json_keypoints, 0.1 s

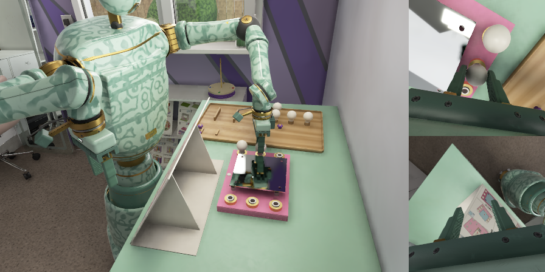R 395 -373 281, 0 0 -100, -99 17 0, 53. L 524 168 73, 0 -2 -100, -53 85 -1, 38. Base. Camera 891 -659 700, -50 68 -54, 83 56 -7
{"right": {"points": [395.0, -372.9, 401.5, 431.0, -379.0, 281.4, 358.9, -366.4, 281.5]}, "left": {"points": [523.9, 169.6, 193.4, 508.6, 192.1, 73.0, 539.4, 143.0, 73.8]}, "base": [0.0, 0.0, 0.000]}

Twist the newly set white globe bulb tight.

{"right": {"points": [395.3, -373.0, 401.3, 431.3, -379.1, 281.3, 359.2, -366.5, 281.3]}, "left": {"points": [524.2, 169.4, 193.9, 506.1, 197.2, 73.4, 544.2, 138.6, 74.4]}, "base": [0.2, -0.1, 0.000]}
